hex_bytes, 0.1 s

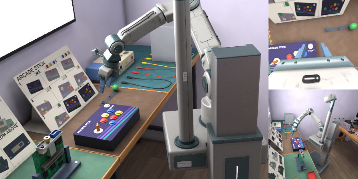R -199 722 1565, -31 94 15, 43 0 90, 53. Base. Camera 867, -4 43 90, 100 9 0

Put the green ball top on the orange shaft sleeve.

8699358627EB78C871850800800800
